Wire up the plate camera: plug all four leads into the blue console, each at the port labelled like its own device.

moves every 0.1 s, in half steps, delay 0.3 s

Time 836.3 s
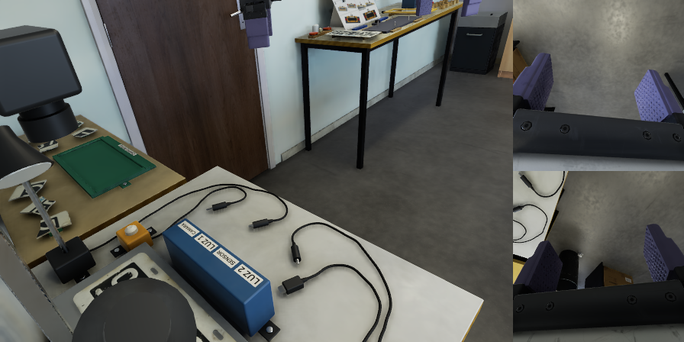C532 R499533422501600500508500600094e420464415 L595535442498600494453504588094e639490514

hold
R500504500 L500504500
R500514500e500514500 L500514500e500514500
R500530500e500530500 L500530500e500530500
R500544500e500542500 L499544501e500544500
R500552500e500550500 L500552500e499550501
R500552500e500550500 L500552500e499548501
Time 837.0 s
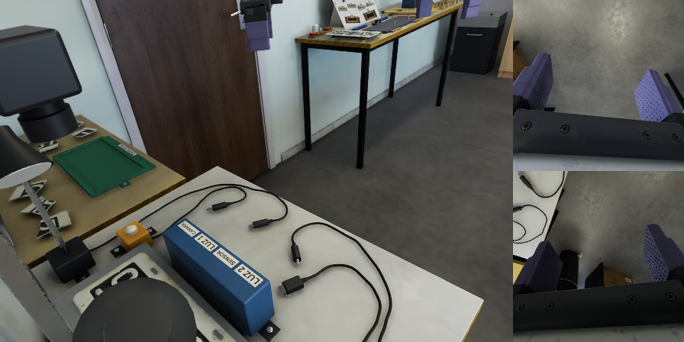C532 R499536422501600500509500600094e420467415 L595538442498600494452504588094e639493514

R499546501e500546500 L500546500e500544500
R500542500e500542500 L500542500e500542500
R500542500e500542500 L500542500e500542500
R501542499e500542500 L500540500e500540500
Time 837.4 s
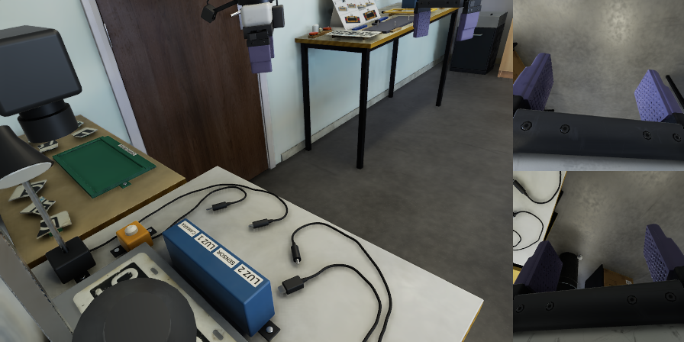C532 R499545422501600500508500600094e420475415 L595547442498600494453504588094e639500515

R500540500e500542500 L500540500e500540500
R500538500e500540500 L500538500e500540500
R499538501e500538500 L500538500e500540500
R500538500e500538500 L500538500e500540500
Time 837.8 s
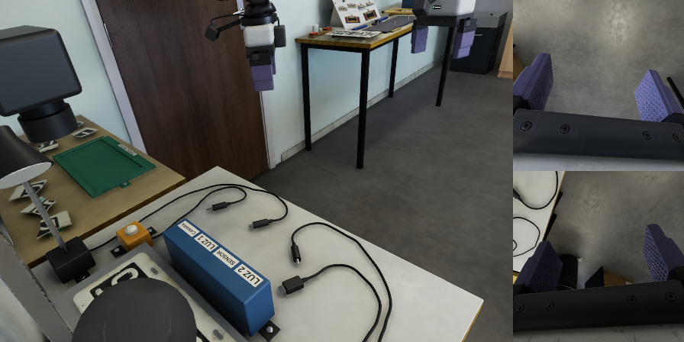C532 R499554422501600500509500600094e420484415 L595556442498600494453504588094e639509515

R500538500e500538500 L500538500e500538500
R500530500e500532500 L500532500e501534499
R500518500e500520500 L500518500e503524497
hold
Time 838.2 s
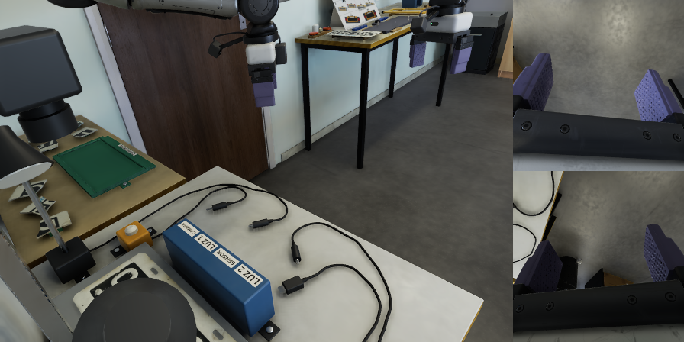C532 R499562422501600500509500600094e420492415 L595564442498600494453504588094e639517515

hold
hold
hold
R500502497500498500460
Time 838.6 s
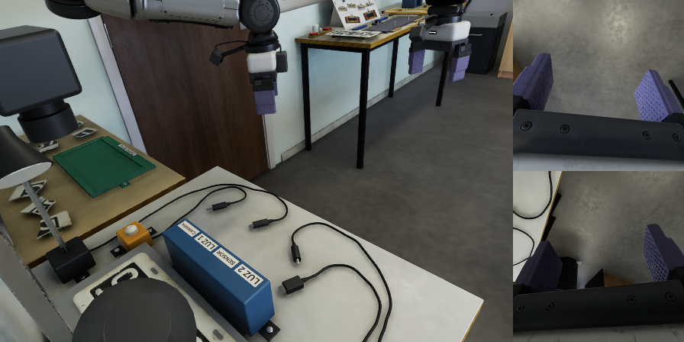C532 R499565422501600499509500600094e420496415 L595567442498600494452505588094e639522514

R503504480499492501460
R506508460497482506460
R509512435494468511500
R512514418490454515460
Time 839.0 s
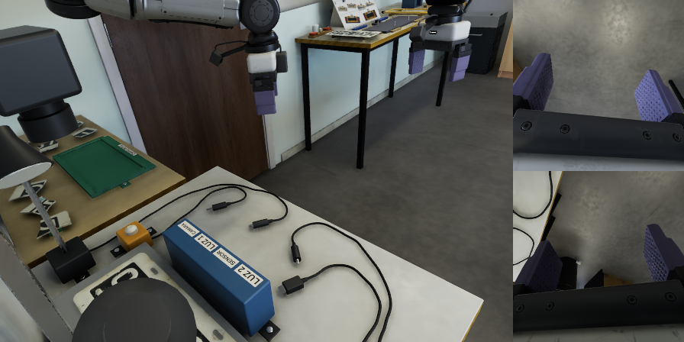C532 R499565422501600499507500600094e420496415 L595567442498600494452504588094e639522514

R514514405487442518464
R514516403487434521500
R513516401487430521500
R515516401487430521500
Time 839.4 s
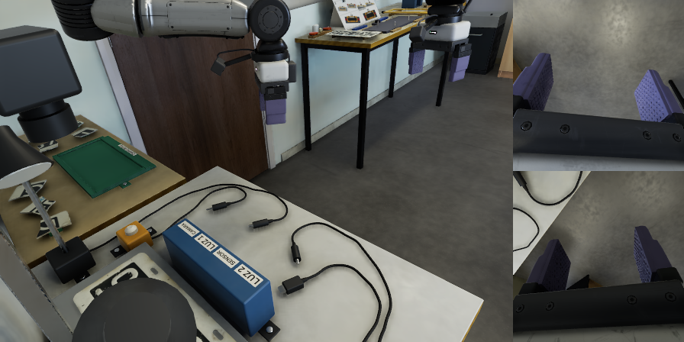C532 R501568405492599492476506597065e424509414 L595567442498600494453505588094e639522514

R514516400486430522500
R517516400486432522500
R515514404486438520500
R515512410488446517500
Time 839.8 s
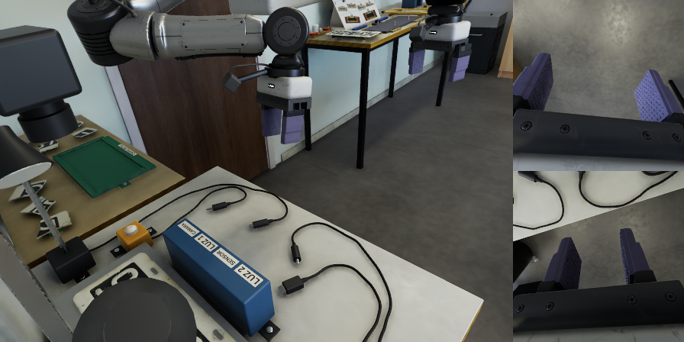C532 R504571385484596478432506573047e432519411 L595567442498600494453505588094e639522514

R511510428491460511500
R509508446494474506500
R505504470497486503500
hold
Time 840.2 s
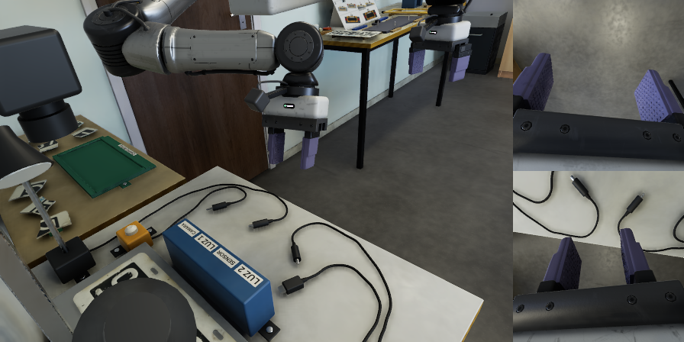C532 R507574367484592465409501543047e437522409 L595567442498600494453505588094e639522514

hold
hold
R496518496497490500486
R492534491497480500500
R489544491499472501500
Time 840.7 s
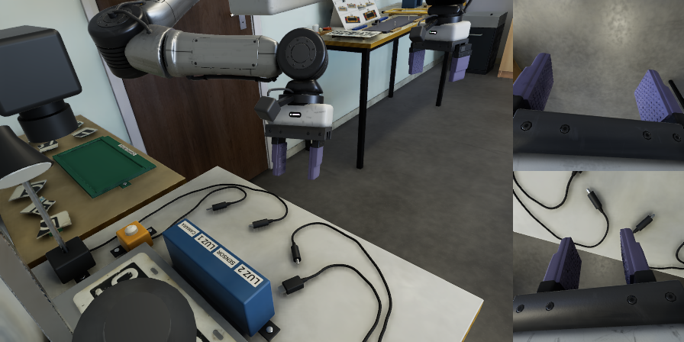C532 R508574363485592463407500537047e438523408 L595567442498600494453505588094e639522514

R490542490500468500500
R492542489500466500500
R490542490497466500500
R492542491497470500500
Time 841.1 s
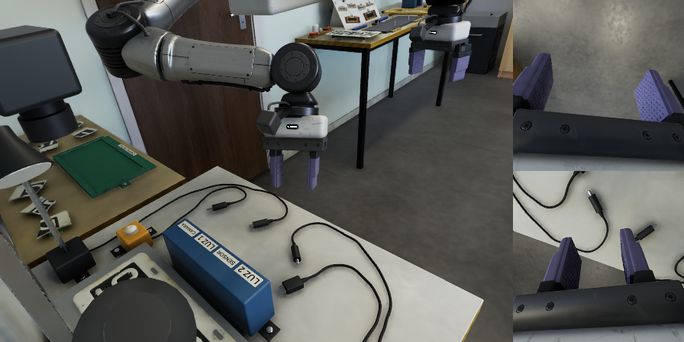C532 R506581362490591460403500523038e436522410 L595567442498600494453504588094e639522514

R492538491500476500500
R494524494500486500500
hold
hold
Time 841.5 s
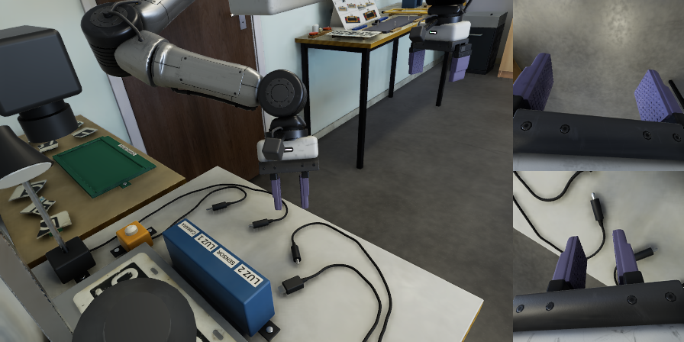C532 R505589360499591458400500502033e434522411 L595567442498600494453504588094e639522514

hold
R502516490506498500500
R503534480511496500500
R503550475514496500500
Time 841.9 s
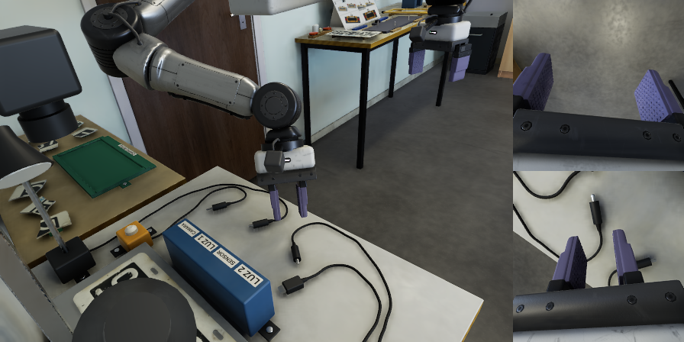C532 R504592359502591458400500496033e433522411 L595567442498600494452504588094e639522514

R503554475511496500500
R503546480507498501500
R502532487
R500518494
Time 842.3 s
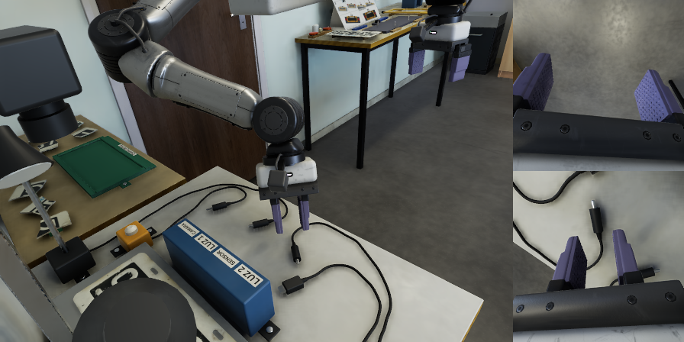C532 R504599355502594465400500494033e438528411 L595567442498600494452505588094e639522514

R500510497
R499504499
hold
R500500500500500500468
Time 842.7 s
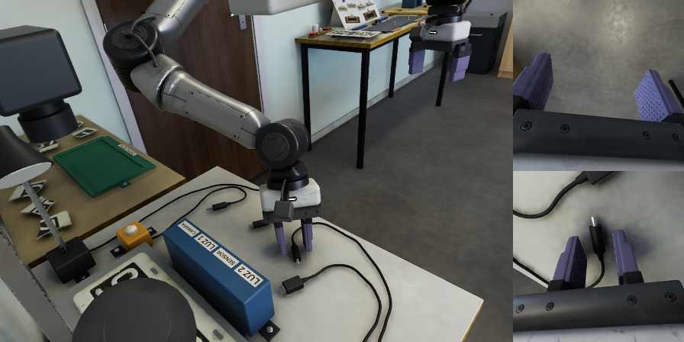C532 R505605353502594467400500493033e441531411 L595567442498600494453505588094e639522514

hold
hold
hold
hold
hold
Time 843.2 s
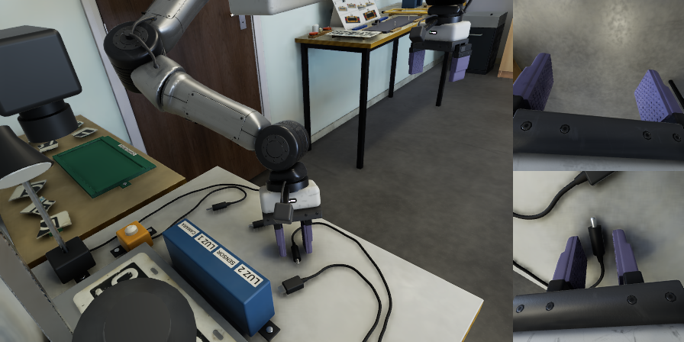C532 R505606353502594467400500493025e441531411 L595567442498600494453504588094e639522514

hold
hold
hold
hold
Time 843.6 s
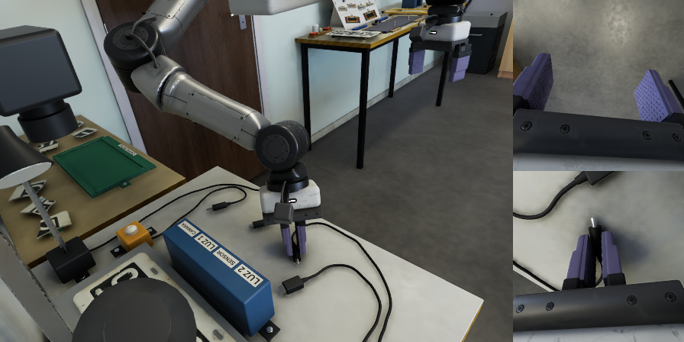C532 R505606353502594467400500493011e441531411 L595567442498600494452504588094e639522514

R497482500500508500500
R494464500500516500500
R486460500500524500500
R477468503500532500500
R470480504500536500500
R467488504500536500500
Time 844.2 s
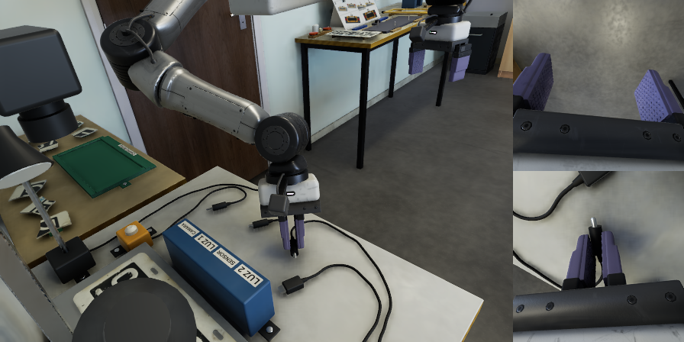C532 R503600353499594467400500503013e439528410 L595567442498600494453505588094e639522514

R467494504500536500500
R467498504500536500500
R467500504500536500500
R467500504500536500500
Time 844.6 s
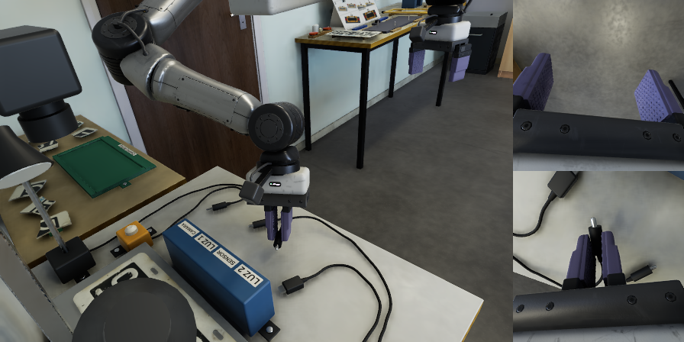C532 R498597354491594468403500525011e437526411 L595567442498600494453504588094e639522514

R466500505500536500500
R466502505500536500500
R462502504500538500500
R459500501500536500500
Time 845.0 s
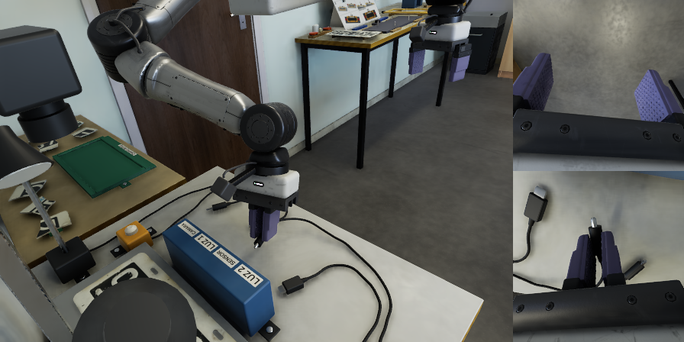C532 R490597355483594471415500552011e435525411 L595567442498600494452504588094e639522514

R459500495500524500500
R463502491501512501500
R479500493
hold
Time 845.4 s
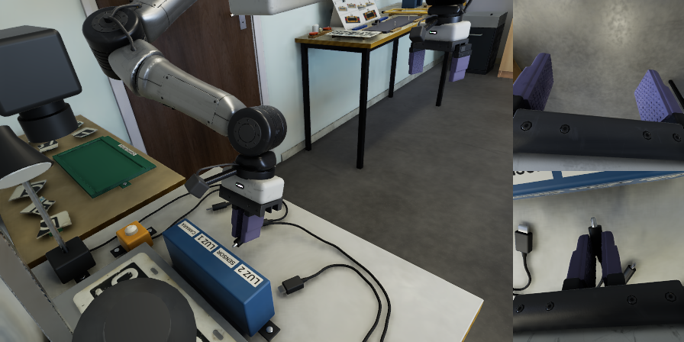C532 R482597355477594476429500571011e433523412 L595567442498600494453504588094e639522514

hold
hold
R496502496501502499500
R492502491501504496500
R489500489
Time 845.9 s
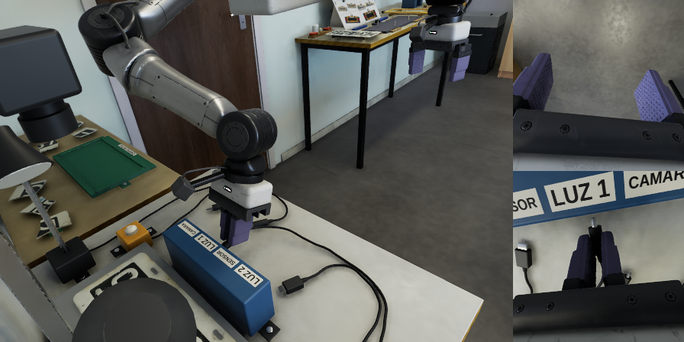C532 R479597354476594477430499572011e432522412 L595567442498600494452504588094e639522514

R489500489
R487500487
R482500484
R476498478
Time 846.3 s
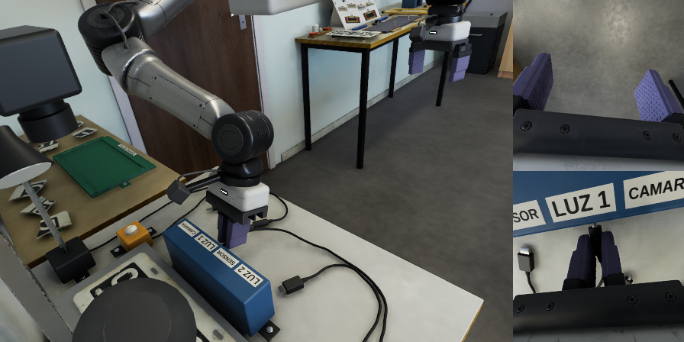C532 R478597352477595478432500573011e432522412 L595567442498600494452504588094e639522514

R471498473
R465496467
R461494463
R464494466
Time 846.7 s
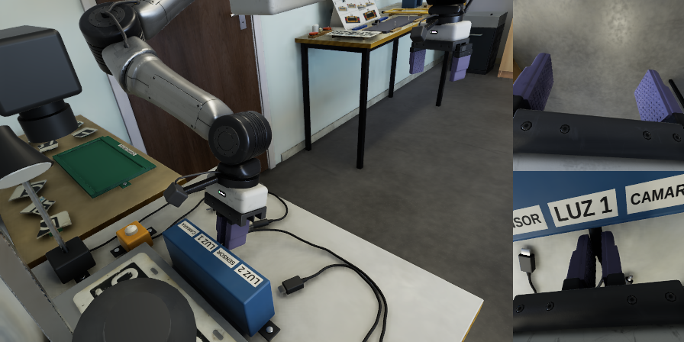C532 R478598352479596480431500573011e432521412 L596567443498600494452504588094e639522515

hold
hold
hold
R479494481
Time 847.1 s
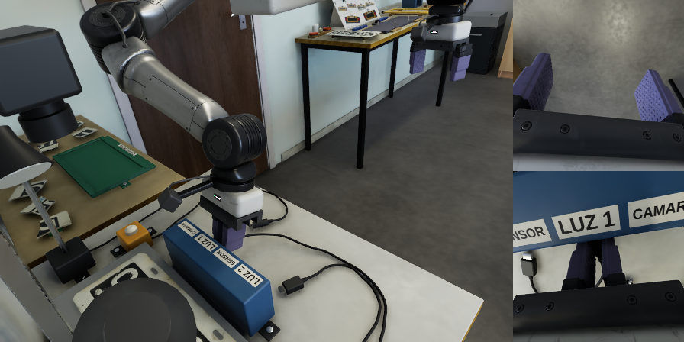C532 R477598351480596481431500573012e432521412 L596567443498600494452504588094e639522514

R489494491
R496496499
R501496504
hold
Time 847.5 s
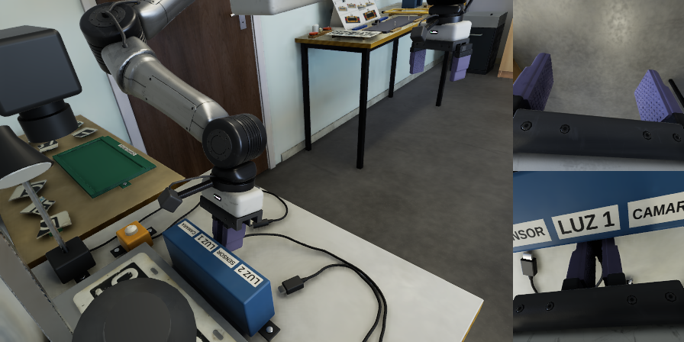C532 R477598351479596480431500573012e432522412 L596567442498600494453504588094e639522514

hold
R501496504500500503500
hold
hold
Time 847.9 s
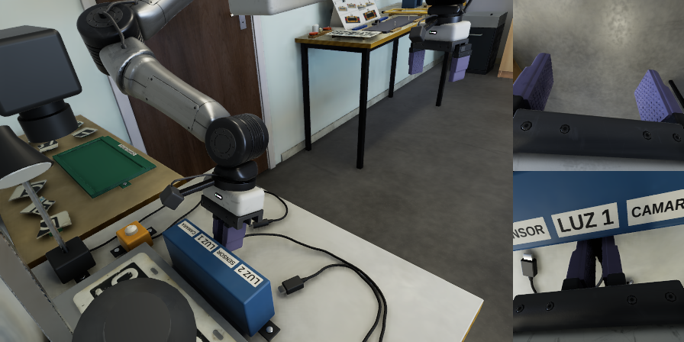C532 R477598351478595478431501573012e432522412 L595567441498600494453505588094e639522514

R501496504500500500520
hold
hold
hold
hold
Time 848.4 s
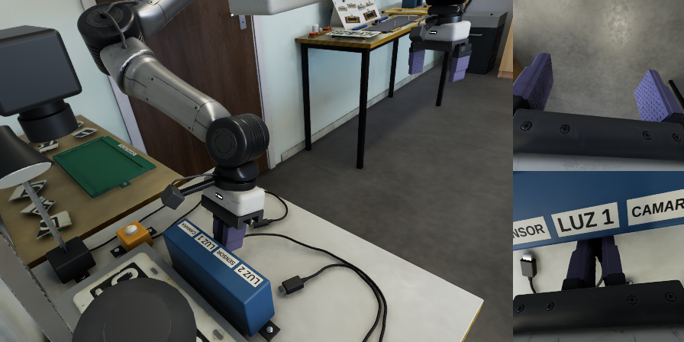C532 R477598351478595478431500572014e432522412 L595567442498600494453505588094e639522514

hold
R503498503
R507478510499502501500
R511456523500506503500
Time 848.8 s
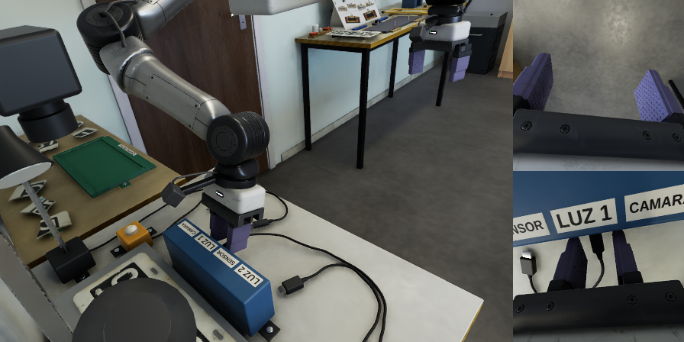C532 R477597351477595478431500573032e432522412 L595567442498600494452504588094e639522514

R506456552499518504500
R502472582497530506500
R496492599496538507500
R495504598497540508500
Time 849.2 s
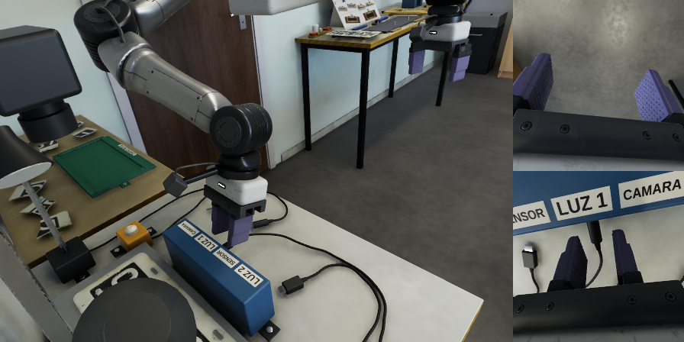C532 R479592355476595479434500575032e429517412 L595567442498600494452504588094e639522514

R493508596497540508500
R493508596497540508500
R495508586497532506500
R496508568499522504500
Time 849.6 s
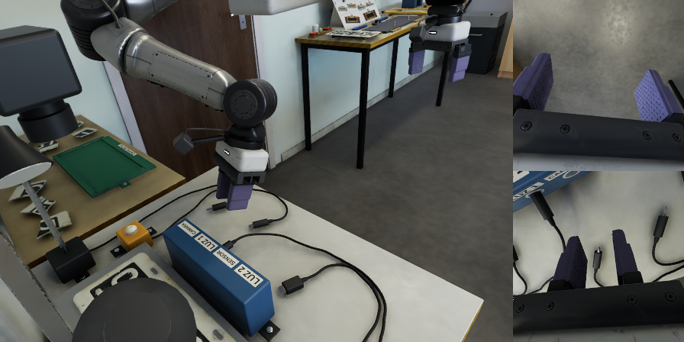C532 R478590374466593483455499589032e426514414 L595567442498600494452504588094e639522514

R498504538
R498500513501504501500
hold
hold
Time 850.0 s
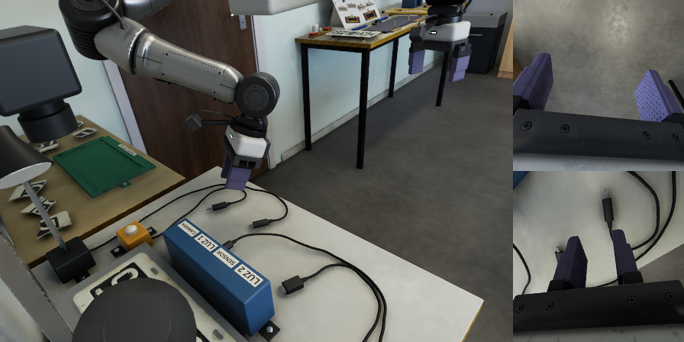C532 R477591389460591488473500596032e425514415 L595567442498600494452504588094e639522514

R490518498500500494500
R480536497502498490500
R470552495504498487500
R470556493504498487500
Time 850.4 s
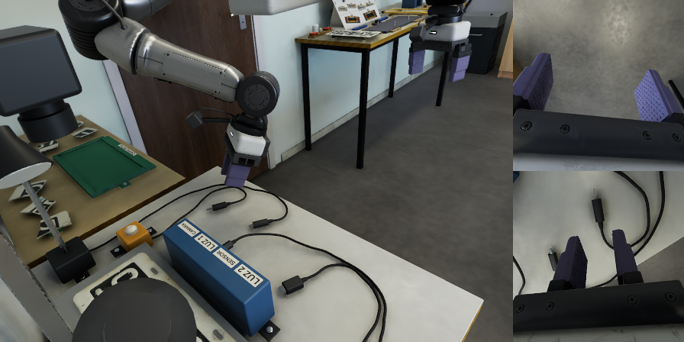C532 R477591391459591490475500597032e424514415 L595567442498600494452504588094e639522514

R476548493
R484534496500498497500
R493520499
R497510500
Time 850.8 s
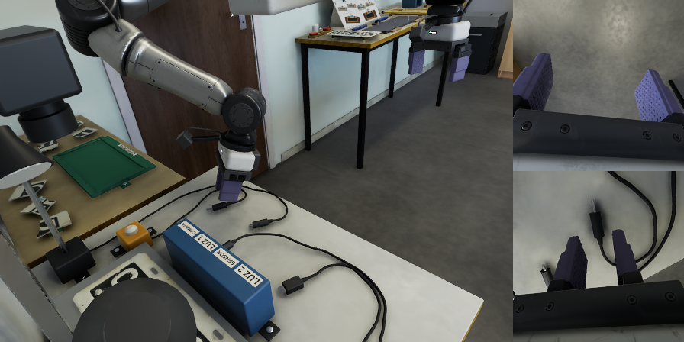C532 R472601390466594491474500596032e423513416 L595567442498600494453504588094e639522514

R500504500
hold
R501500501500500500468
hold
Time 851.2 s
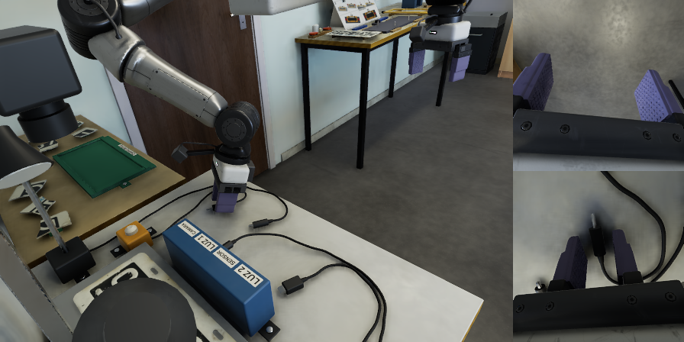C532 R470606389468594491473500596032e422514417 L595567442498600494452504588094e639522514

hold
R500500500
hold
hold
hold
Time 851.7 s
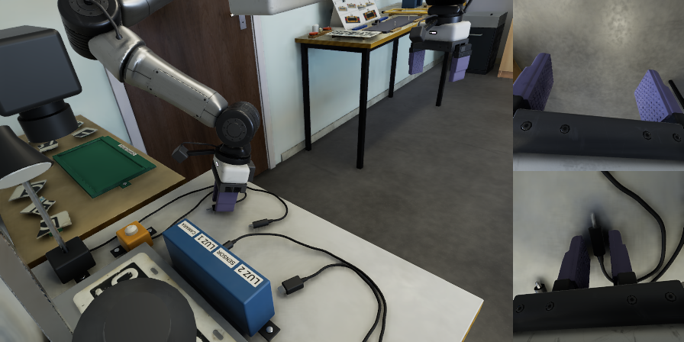C532 R470606389468594491473500596016e422514417 L595567442498600494452504588094e639522514

hold
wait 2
R500476500500498500500
R501448496500494500500
R507426482500486500500
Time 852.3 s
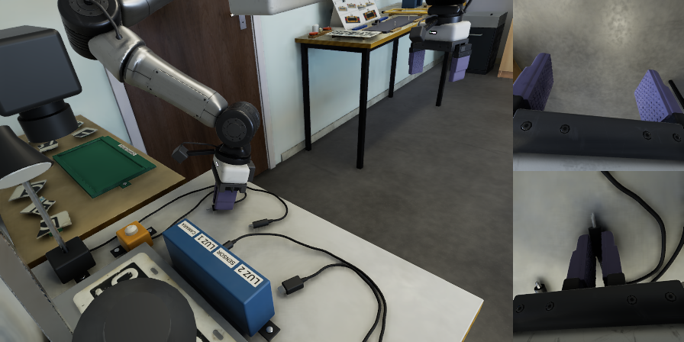C532 R470606389468594491473500596011e422514417 L595567442498600494453504588094e639522514

R516424462500478500500
R530448437500474500500
R539478417500472500500
R546496407500470500500
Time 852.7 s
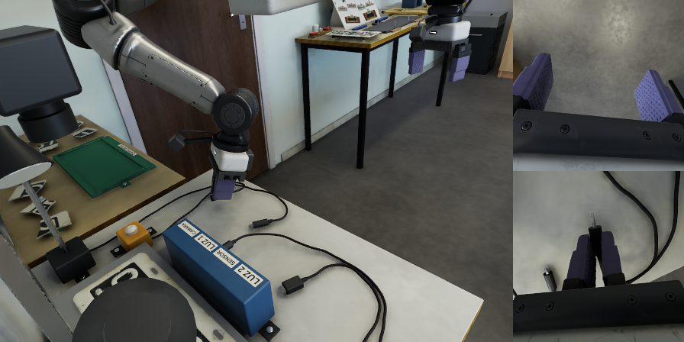C532 R471595387469594489466500594011e421505416 L595567442498600494453504588094e639522514

R548500403500468500500
R546502402500468500500
R545504406500472500500
R541512410497478500500
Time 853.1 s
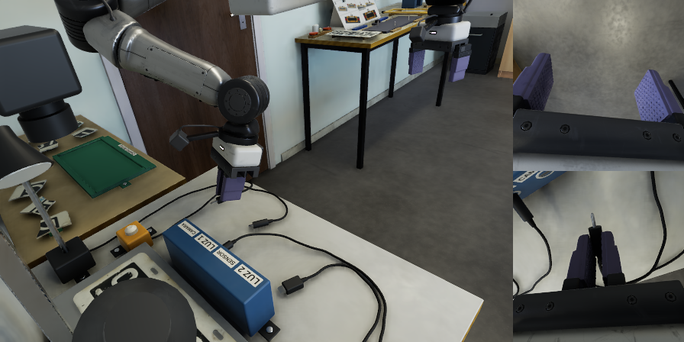C532 R479590370472594483448500585011e427516413 L595567442498600494452504588094e639522514

R533524420497482500500
R518536446
R505538473
R497528491
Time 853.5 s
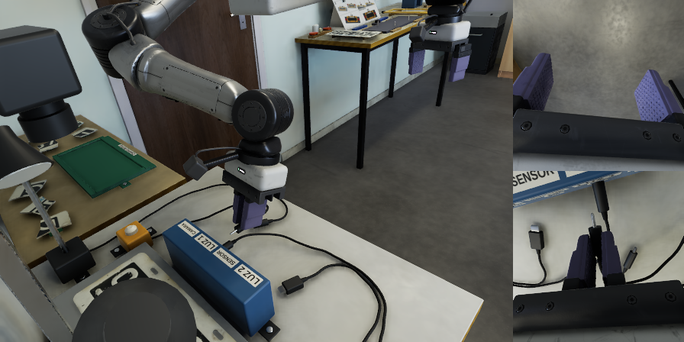C532 R487591353475594479434499575011e436524411 L595567442498600494453505588094e639522514

hold
hold
hold
R494500497
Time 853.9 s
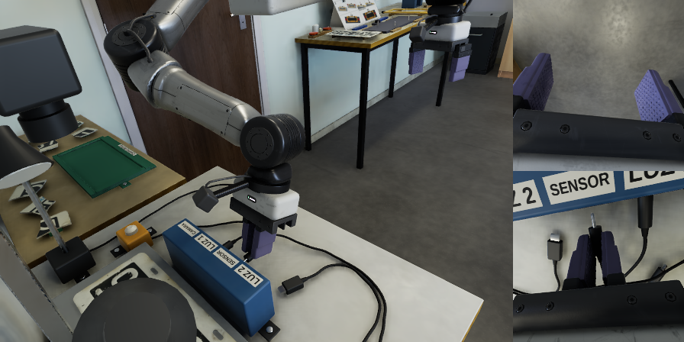C532 R489597346476594477431500572011e443530409 L595567442498600494453504588094e639522514

R490498493
R489498489
R489498489
R489500489
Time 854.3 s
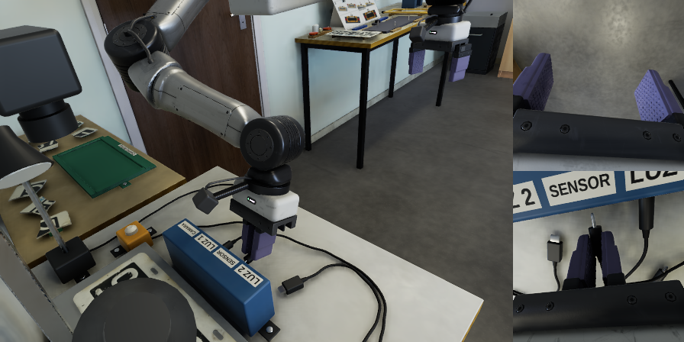C532 R489598345476594477431500572011e443530409 L595567442498600494453504588094e639522514

R485500487
R482498484
R479498481
R478498480
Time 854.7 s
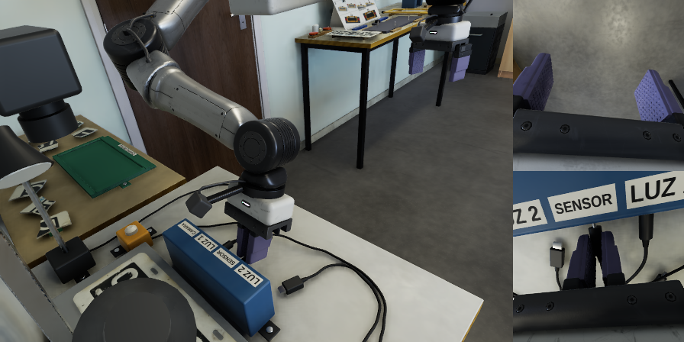C532 R487597343476594477431500572011e442529409 L596567442498600494452504588094e639522514

R473496476
R469496471
R468494470
R469494471
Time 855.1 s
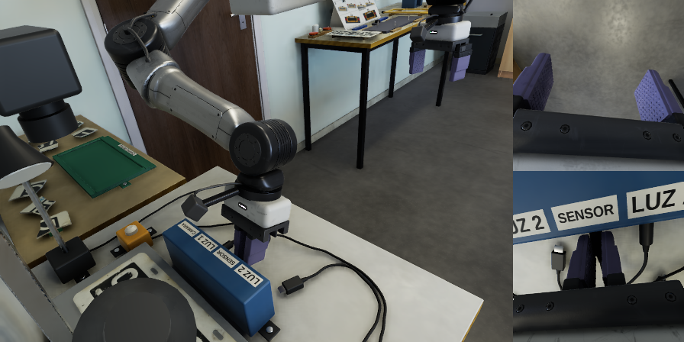C532 R486597342477595478431500572011e442529409 L596567443498600494452504588094e639522515

R468494470
hold
R468494470494502506500
hold
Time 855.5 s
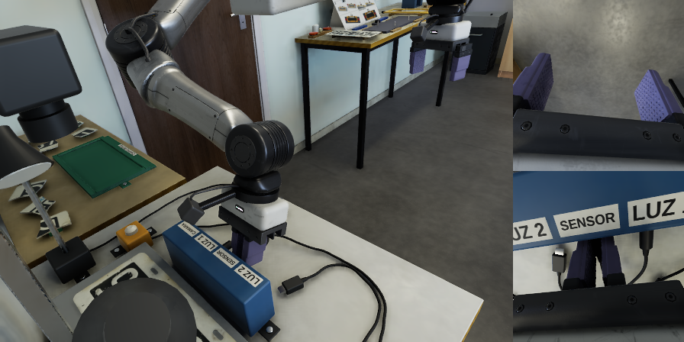C532 R485597342478595479431500572011e442529409 L596567443498600494452504588094e639522515

hold
R479496481
R489496491
R496498499e500510506
R500498503
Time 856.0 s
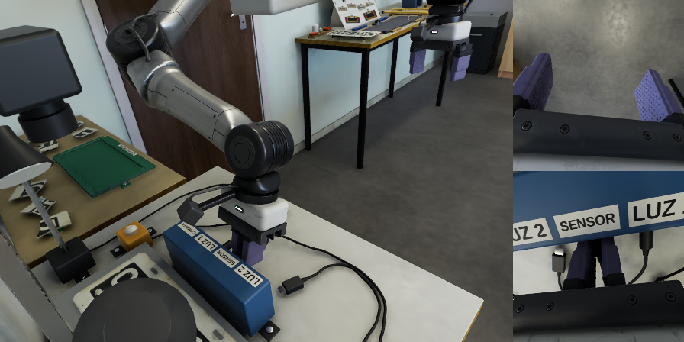C532 R485597342478595480431499572011e443529409 L596567443498600494452504588094e639522514

R501498504
hold
hold
R501498504499502501524
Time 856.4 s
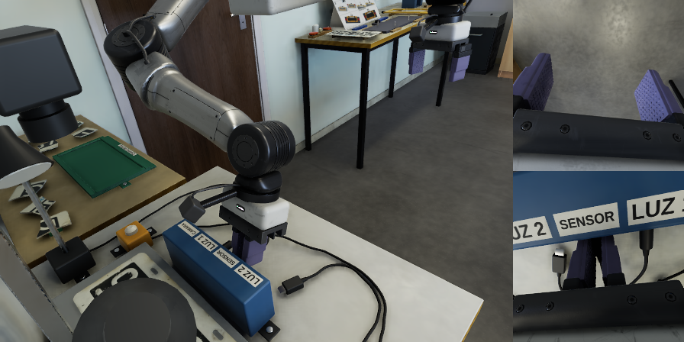C532 R485597342476594477431500572011e442530409 L595567441498600494453505588094e639522514

hold
R501498504
hold
hold
hold
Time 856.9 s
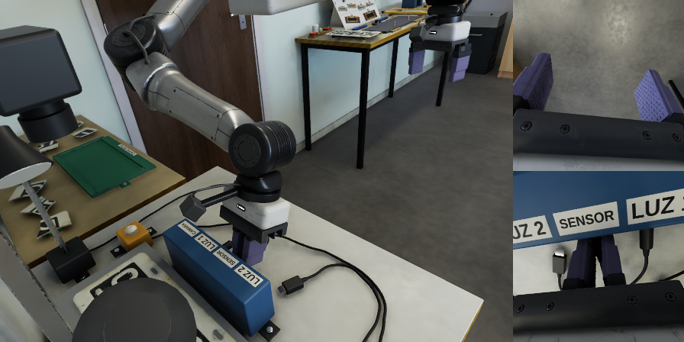C532 R485597342476594477431500573020e442530410 L595567442498600494453504588094e639522514

R501498501
R510478504500502500500
R523456506500506500500
R545458498499520504500
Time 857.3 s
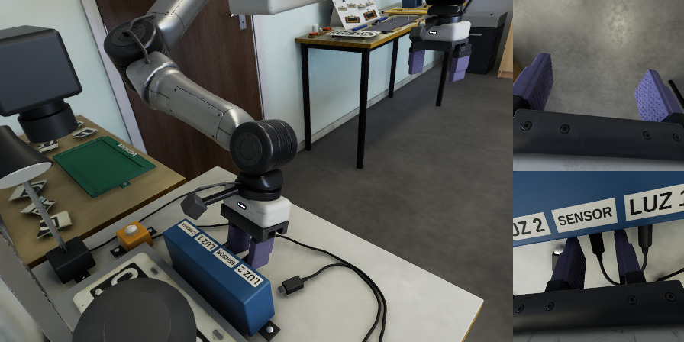C532 R485597342475594477431500573035e442530410 L595567442498600494453504588094e639522514

R565474489496532507500
R579494484494538508500
R577504481494538508500
R568508481496534507500
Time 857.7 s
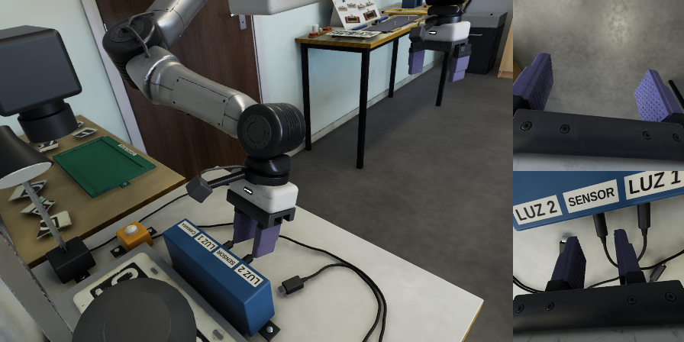C532 R491590343472593479439500579035e449531407 L595567442498600494453504588094e639522514

R557506484497526506500
R534504492
R513502499499504501500
hold
